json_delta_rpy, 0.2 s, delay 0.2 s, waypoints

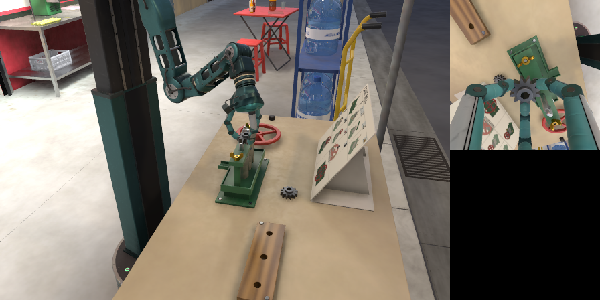R 440 -27 214, 0 0 -100, -81 59 0, 43, tips 0 -29 152, 26 15 152, -26 15 151. Base. Camera 948 -863 719, -50 71 -49, 82 57 -2

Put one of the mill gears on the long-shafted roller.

{"arm": {"position": {"x": -14.6, "y": 19.6, "z": 22.9}, "rotation": {"roll": 0.1, "pitch": -0.2, "yaw": -0.1}, "grip": 0.19, "thumb": {"thumb_x": 0.0, "thumb_y": 12.0, "thumb_z": -3.9}, "index": {"index_x": -17.0, "index_y": -4.0, "index_z": -6.0}, "middle": {"middle_x": 17.0, "middle_y": -7.0, "middle_z": -6.0}}, "base": {"forward": 0.2, "left": 0.0, "turn_left": 0.0}}
